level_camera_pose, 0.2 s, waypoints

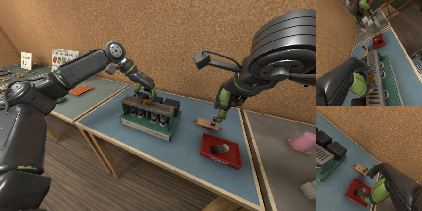R 198 221 261, 0 100 -1, 41 1 91, 53, tips 15 13 124, 24 80 125, 7 81 125, -10 41 66, -21 39 59. L -56 273 404, 0 100 0, -100 0 8, 20, tips 15 -27 123, 24 -62 125, 7 -62 125, -11 -42 56, -22 -41 51. Camera 449, 0 60 80, 100 0 0
R550555315500600499541501591053t500500500i500500500m500500500r500500500l500500500 L486568351500600500400500508020t500500500i500500500m500500500r500500500l500500500

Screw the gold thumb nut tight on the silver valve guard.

R549555315500600499541501591054m500501500l500501499 L486568351499600500400499508006t501500500i500501500m500501500r501501500l501501501
